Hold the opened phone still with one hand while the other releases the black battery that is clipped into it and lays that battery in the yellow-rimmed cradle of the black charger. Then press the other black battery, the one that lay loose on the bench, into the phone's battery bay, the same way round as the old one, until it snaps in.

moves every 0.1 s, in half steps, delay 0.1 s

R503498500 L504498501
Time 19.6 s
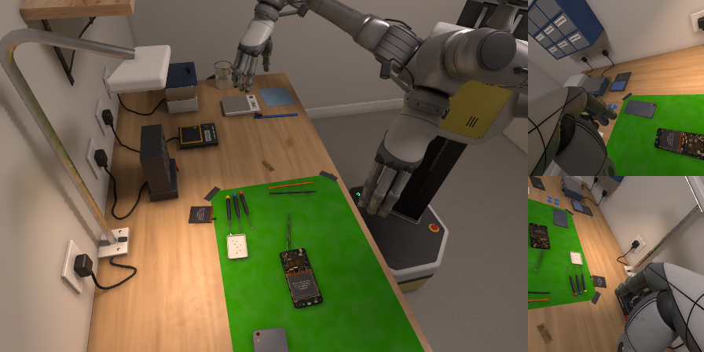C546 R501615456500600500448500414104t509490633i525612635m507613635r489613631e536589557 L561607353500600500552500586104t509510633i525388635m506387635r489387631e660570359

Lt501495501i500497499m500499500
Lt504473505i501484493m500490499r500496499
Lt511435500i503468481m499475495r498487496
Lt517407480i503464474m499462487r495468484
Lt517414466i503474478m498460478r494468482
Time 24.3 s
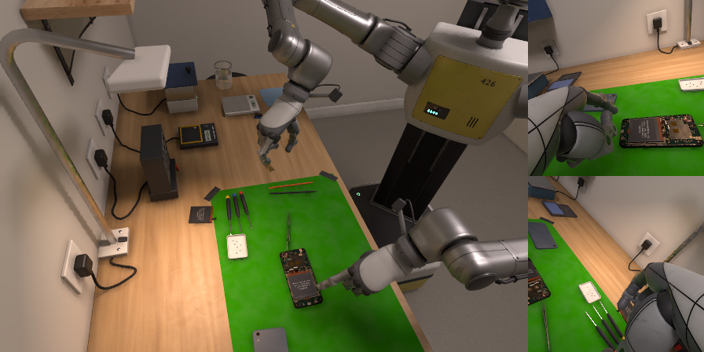C546 R517637396505600492422499438035t513515626i516585626m507547580r489543571e519569504 L555669334473593524580508560000t527414602i531382631m506457571r489459563e676620344

R536544381491532498500t500501498i500501500m500500501r500500501 L503558500
R537542379491532498500t500503499i500498500m500500499r500500499 L503528503
R537542379493532496500t500499498i499504501m500500501r500500501 L504508501499500501500
R539544378491528498500t500499499
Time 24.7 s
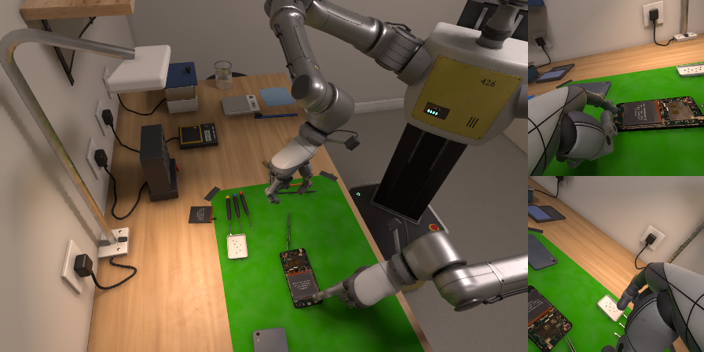C546 R524647371506599486410499456031t514518626i517583626m507547580r489543571e521569473 L555680334471592525580509559000t527414602i531382631m506457571r489459563e677630345

R537546379493526499500
R535552382493522499500
R532560391493520499500e560556378
R525572417
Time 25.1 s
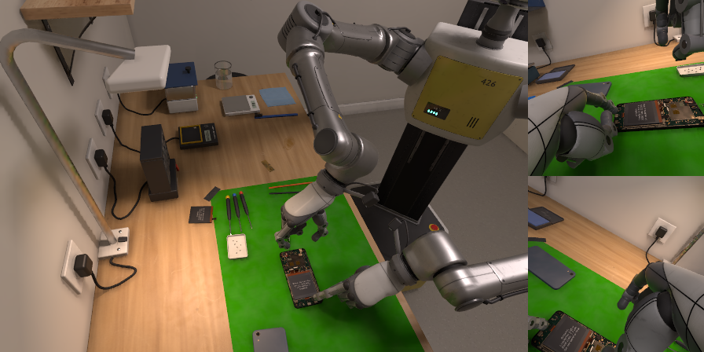C546 R531657346506598482404500472034t514517625i516585626m507547580r489543571e530577445 L555679334471592525580510559000t527414602i531382631m506457571r489459563e677630345

R517578445497506500500
R507570474
R504552493 L500498503
R500528503
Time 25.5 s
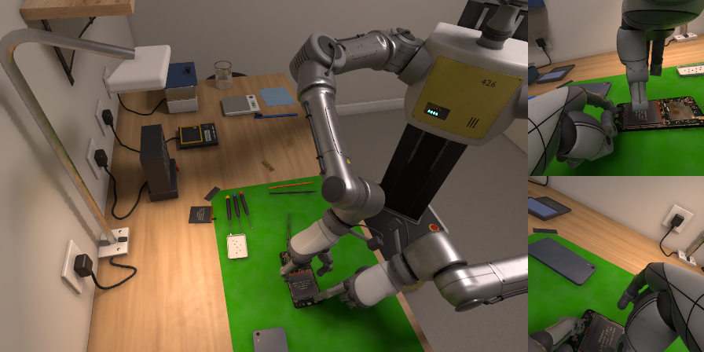C546 R534672336506598481403501476034t514517625i516585626m507547580r489543571e538588431 L555679334471592525580510559000t527414602i531382631m506457571r489459563e677630345

hold
hold
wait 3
R501496501 L502496504
hold
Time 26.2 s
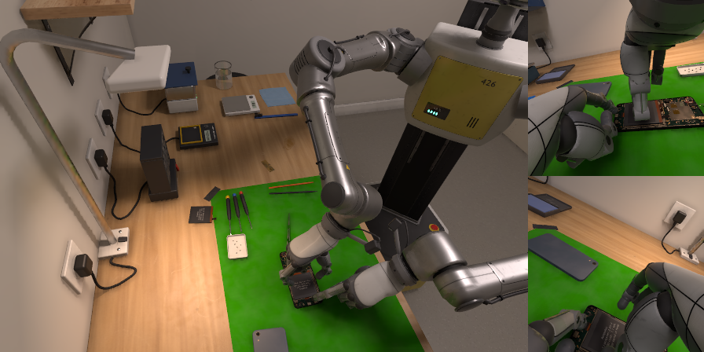C546 R534675336505598480403500476034t514517625i516585626m507547580r489543571e538590430 L555680334471592525580510559000t527414602i531382631m506457571r489459563e677630345

L503496503
hold
hold
L502500504
R502496504 L503512506
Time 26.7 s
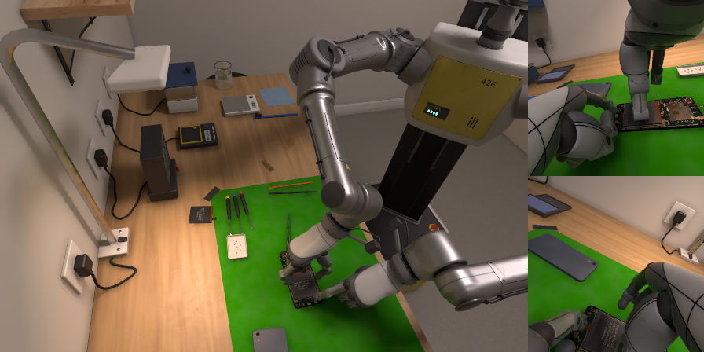C546 R534675336505598480403500476034t514517625i516585626m507547580r489543571e538590430 L555679334471592525580510559000t527414602i531382631m506457571r489459563e677630345

L502526507
L503530506
L502524504
R501498501 L501516501
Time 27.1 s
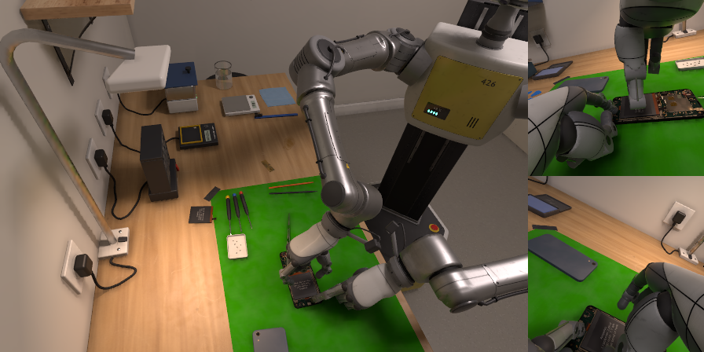C546 R534674336505598480403500476034t514517625i516585626m507547580r489543571e537589430 L555684335470592525580510559000t527414602i532381631m506457571r489459563e677633346

L501512501
hold
Li497502501
R500500500 L500506503
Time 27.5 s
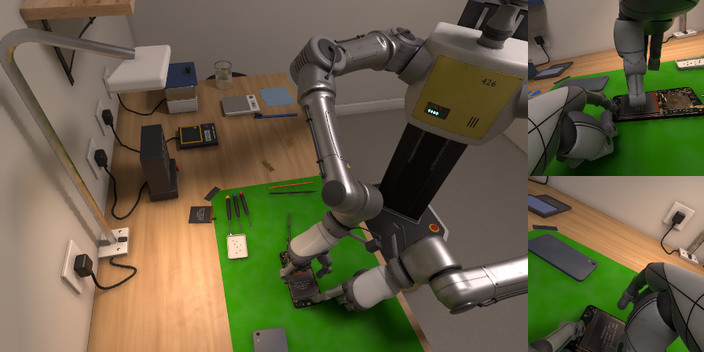C546 R534674336505598480403500476034t514517625i516585626m507547580r489543571e537589430 L555685334469592524580512559000t527414602i533380630m506457571r489459563e677634346

Li496503501
Li496503502
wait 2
R500508503 Li496504501
R500518503 L501508501i496503501
R500524503
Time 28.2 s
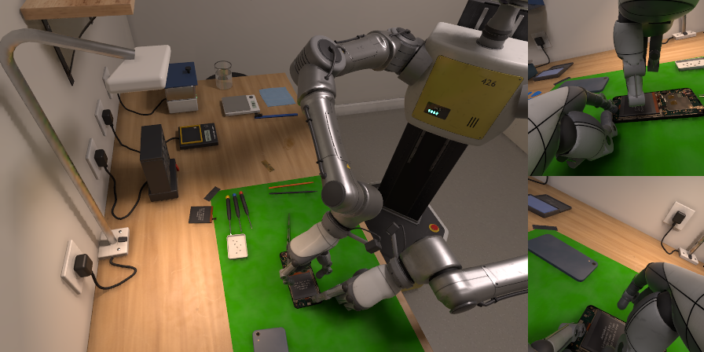C546 R534675336505598480403500476034t514517625i516585626m507547580r489543571e537591430 L555685335469592524580512558000t527414602i532380631m506457571r489459563e677634346

R500522503 Li496504502
R500518503
R500514500
R500512500 L501510501
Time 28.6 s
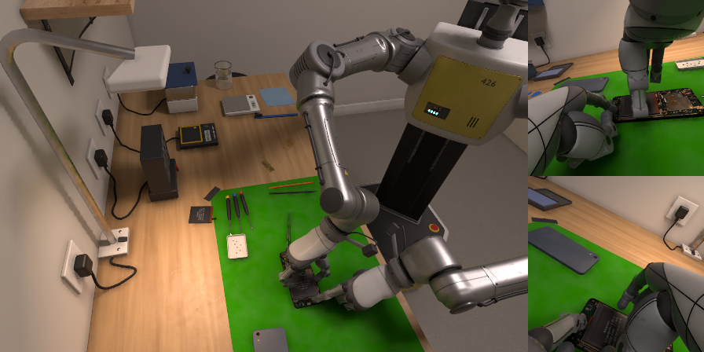C546 R534680336505598480403500476034t514517625i516585626m507547580r489543571e537593429 L555685335469592524580512558000t527414602i531380631m506457571r489459563e677634346

R501508501
R500506503 Li497505502
R499504501
hold
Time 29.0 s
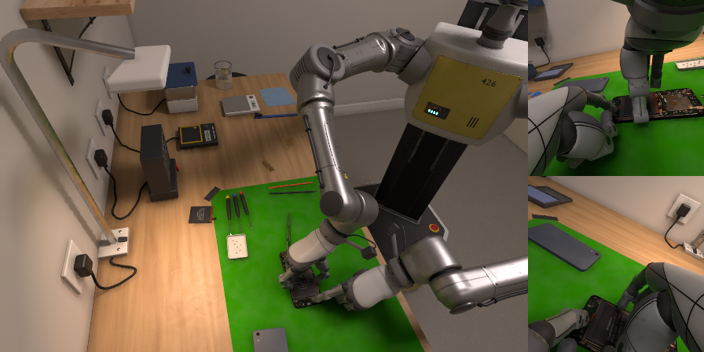C546 R534682336505598480403500476034t514517625i516585626m507547580r489543571e538594429 L555685334469592524580512558000t527414602i531380631m506457571r489459563e677634346

Li496505501
hold
hold
R501502501t501503497i501497497 Li496505502
R501504501t501505497i501496497 Li496506503
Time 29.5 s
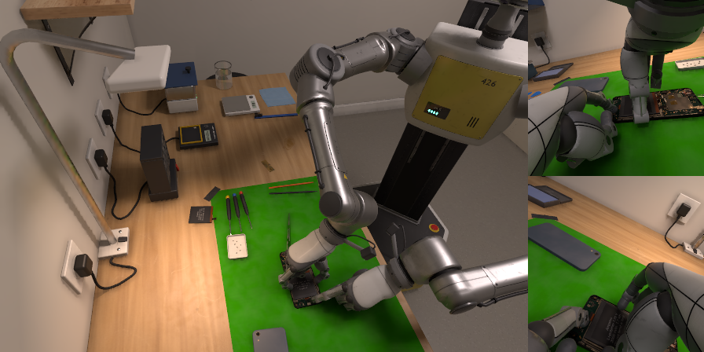C546 R534682336505598480403500476034t514516625i516585626m507547580r489543571e538594429 L555685334469592524580512558000t527414602i531381630m506457571r489459563e677634346

Rt501504498i500499499 Li496507503
Ri500500501 L503510503i496506502
Rt500503502i501493499m500500499r500500499 Li496506502
Rt500509501i502486497m500500496r500500497
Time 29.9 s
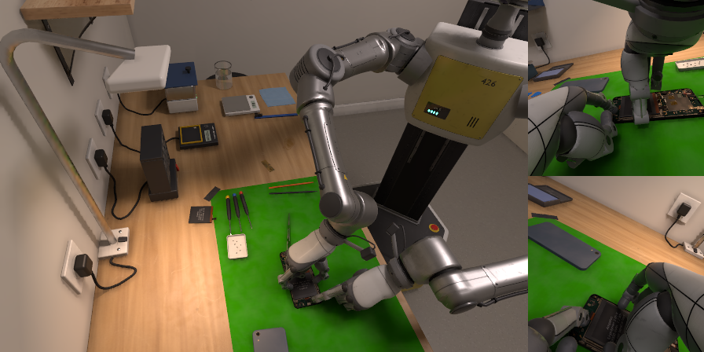C546 R534682336505598480403500476030t515520622i516585625m507547580r489543571e538594429 L555685334468592524580512558000t527414602i531381631m506457571r489459563e677634346

Rt500514499i502481494
Rt500515498m500500497r500500497
Rt501515497m500500497r500500497
Rt501515497m500500497r500500497
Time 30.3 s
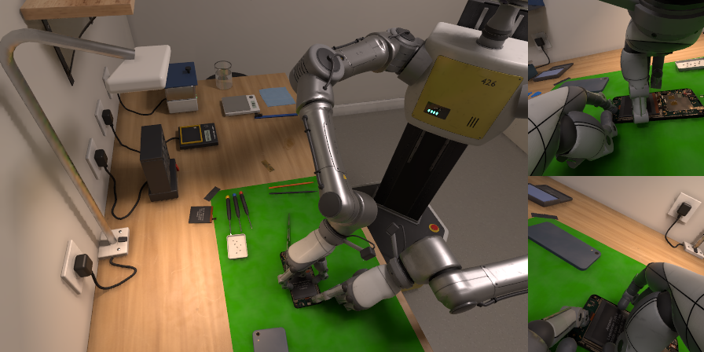C546 R534682336505598480403501476030t514520624i516584625m507547576r489543568e538594429 L555685335468592524580512558000t527414602i531381631m506457571r489459563e677634346

R501500501499500501500t501515497m500500497r500500497 Li496506503
Rt501515497m500500497r500501497
R501496501t500515497m500500497r500501497 Li496507503
Rt500515497m500500497r500501497
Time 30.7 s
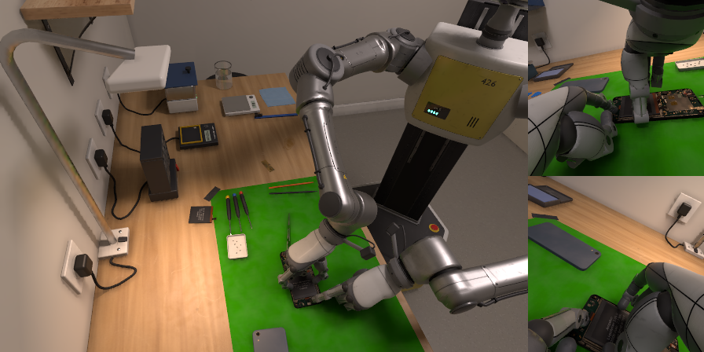C546 R534682336505598480403500476030t514520624i516584625m507547572r489544564e537594429 L555685334468592524580512558000t527414602i531381631m506457571r489459563e677634346

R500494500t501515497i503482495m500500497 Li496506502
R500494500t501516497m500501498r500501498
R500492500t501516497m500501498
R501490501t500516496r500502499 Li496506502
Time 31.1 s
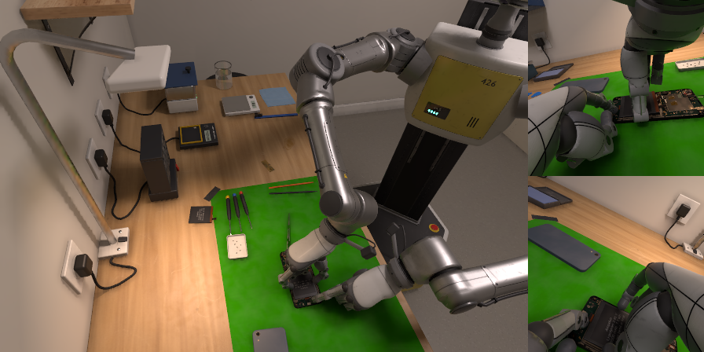C546 R534681336505598480403500476030t514519625i517583624m507548569r489545561e537593429 L555685334468592524580512558000t527414602i531381631m506457571r489459563e677634346

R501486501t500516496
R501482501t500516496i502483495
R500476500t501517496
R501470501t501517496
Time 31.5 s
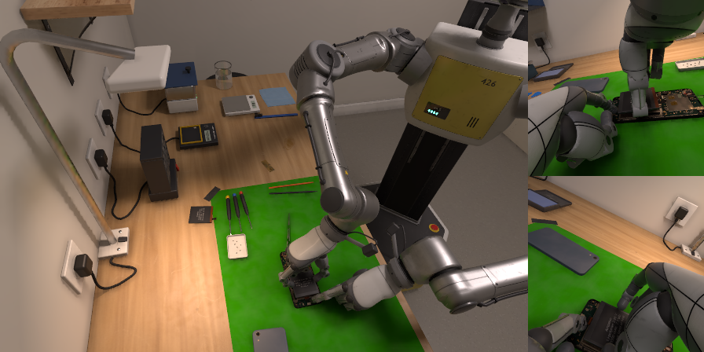C546 R534678336505598480403500476031t514519625i517583624m507548568r489547560e537592429 L555685334468592524580512558000t527414602i531381631m506457571r489459563e677634346

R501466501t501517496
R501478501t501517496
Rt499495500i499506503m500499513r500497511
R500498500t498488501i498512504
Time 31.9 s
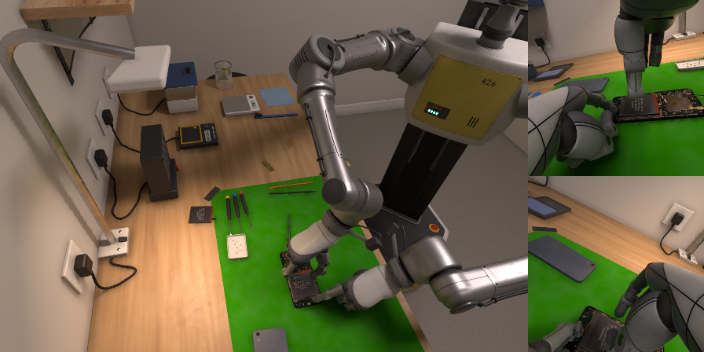C546 R534673336505598480403500476008t517534621i519568620m507548570r489546562e537589431 L555685334468592524580512558000t527414602i531381631m506457571r489459563e677634346

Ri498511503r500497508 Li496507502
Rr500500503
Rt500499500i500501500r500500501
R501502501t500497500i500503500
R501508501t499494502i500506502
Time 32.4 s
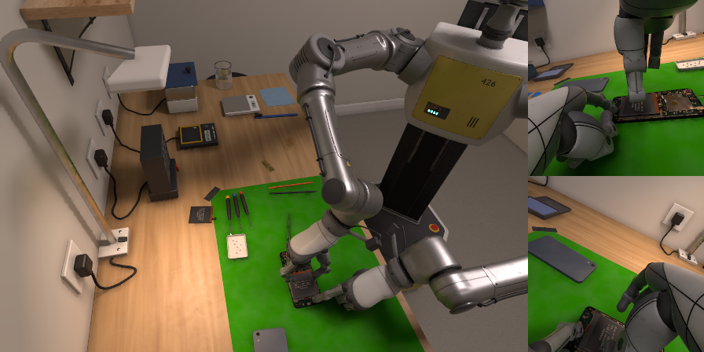C546 R534673336505598480403500476024t515523622i517579624m507547581r489544571e537589431 L555685334468592524580512558000t527414602i531381631m506457571r489459563e677634346

R501514501500502500500
R499516501t499496502i499504502
R500516503500504500500
R501516501
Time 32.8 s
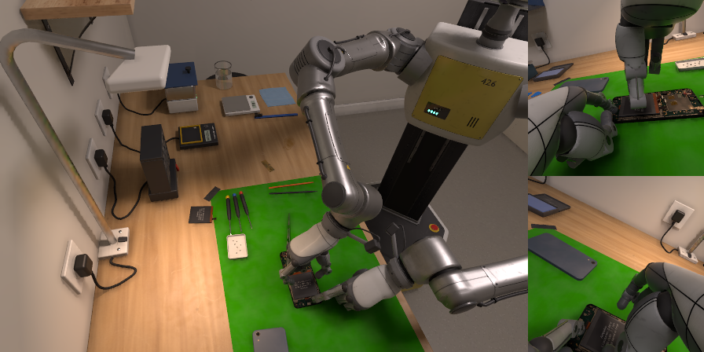C546 R534676336505598480403500477033t514517624i516585626m507547581r489544571e537591430 L555685334468592524580512558000t527414602i531381631m506457571r489459563e677634346

R501514501
R501512501
R501510501 Li495507503
R500512500
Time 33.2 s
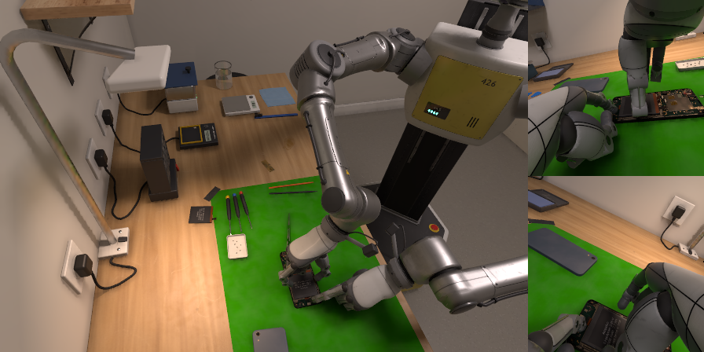C546 R534679337504598480402500478034t514517625i516585626m507547581r489544571e538592429 L555685334468592524580512558000t527414602i531381631m506457571r489459563e677634346

R500512500
R500512500
R501508501
R501506501
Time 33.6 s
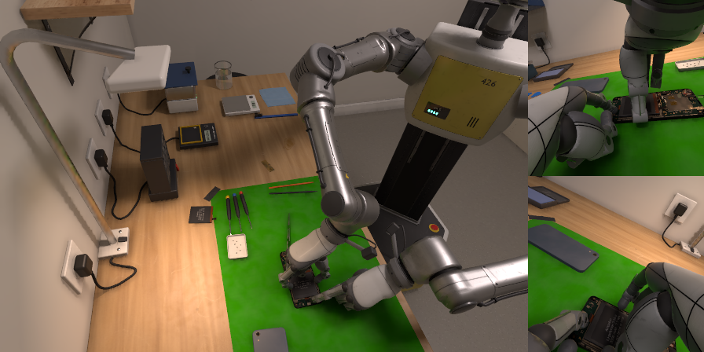C546 R534682336504598480402500478034t514517625i516585626m507547581r489544571e538594428 L555685335468592524580512558000t527414602i531381631m506457571r489459563e677634346

Li496507503
hold
R499502501
Rt500499501
Rt500500499i500499499 Li496507502
Rt501504498i501496498
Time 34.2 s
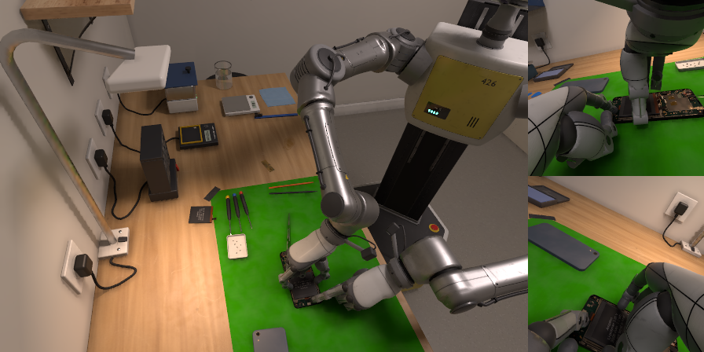C546 R534682336505598480402500478033t514517624i516585626m507547581r489544571e538594428 L555685335468592524580513558000t527414602i531381632m506457571r489459563e677634346

Ri501495498 Li497507502
Ri501495499
Rt500503501m500500499r500500499 Li497507502
Rt500504501i501495499m500500497r500500498
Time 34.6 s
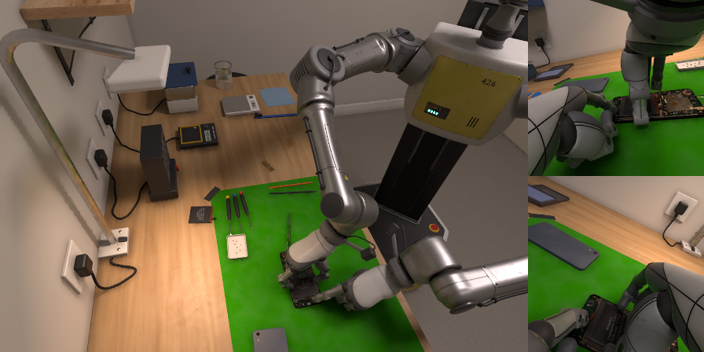C546 R534682337505598480402500478031t514518623i517583625m507547581r489544571e538594428 L555685334468592524580512558000t527414602i531381631m506457571r489459563e677634346

Rt500506500i500494498m500500496r500500497
Rr500500497
Rt500506499m500500497r500500497 Li496507502
Rt500507499i501493498m500500497r500501497
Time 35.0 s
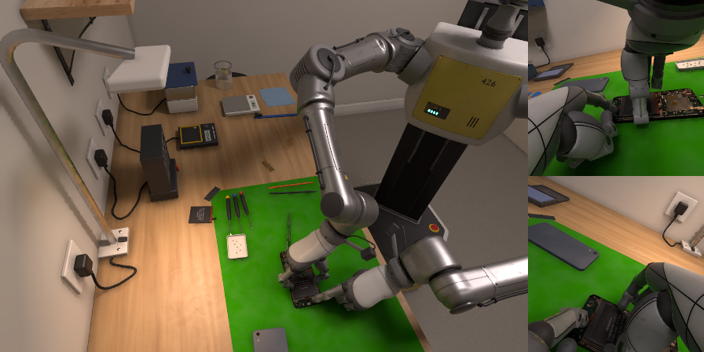C546 R534682337505598480402500478031t514518623i516583624m507547576r489544568e538594429 L555685334468592524580512558000t527414602i531381631m506457571r489459563e677634346

Rt500508499i501492498m500500497
Rt500509499i501491498r500501498
Rt501510499i502490498m500500498 Li496508503
Rt501511498i502489497r500500498
Rt501512498i502488497m500500498
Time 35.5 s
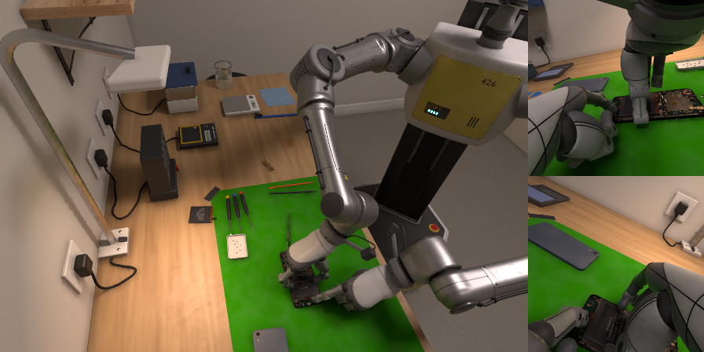C546 R534682337505598480402500478031t514518623i516583624m507547573r489545565e538594429 L555685334468592524580512558000t527414602i531381630m506457571r489459563e677634346

Rt501512498i502487496r500501498
Rt501513498i502486496m500500498
Rt501514498 Li496508503
Rt501515498i501485496m500501498r500500499
Rt501516497i502484495
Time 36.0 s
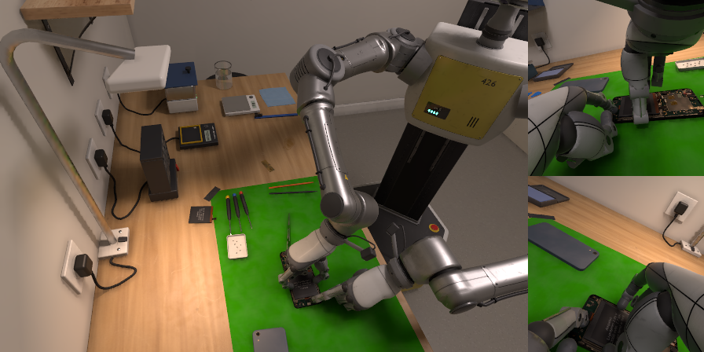C546 R534682337505598480402500478031t514519623i517583624m507548570r489546563e538594429 L555685334468592524580512558000t527414602i531381631m506457571r489459563e677634346

R500498500t501517497i502483495r500501498
R500496500t501517497m500500499
R501494501t501517497
R501492501t501517496m500500499
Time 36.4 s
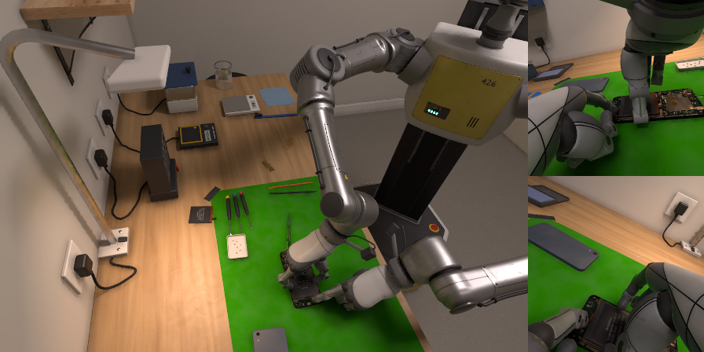C546 R534682336505598480402500478031t514519624i517583624m507548569r489547561e538594429 L555685334468592524580512558000t527414602i531381631m506457571r489459563e677634346

R501492501t501517496
R500492500t501517496
R500490500t501517496 Li495508503
R500484500t501517496
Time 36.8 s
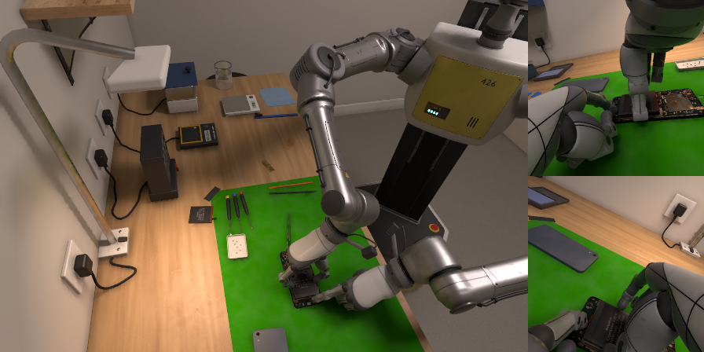C546 R534680337504598480402500478031t514519624i517583624m507548568r489547560e538593429 L555685334468592524580512558000t527414602i531381631m506457571r489459563e677634346

R501478501t501517496
R501470501t501517496
R501466501t502517496 Li496508503
R501474501t502517496
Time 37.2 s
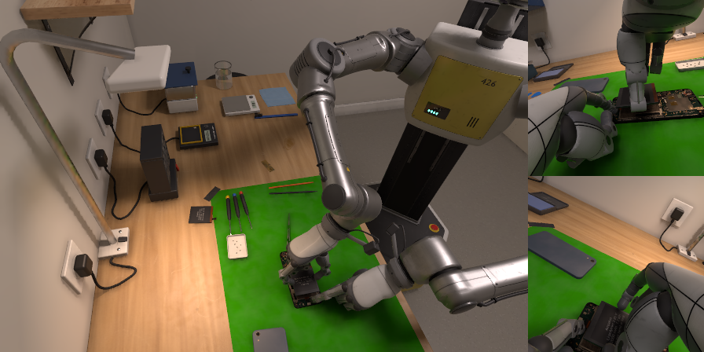C546 R534675337504598480402500478031t514519624i517583624m507548568r489547560e537591430 L555685334468592524580513558000t527414602i531381631m506457571r489459563e677634346

R501488501t502517496
Rt502517496
Rt502517496
Rt502517496
Rt502517496
Rt502517496
R500500500t502517496
Rt502517496
Rt502517496 Li496507502
Rt502517496
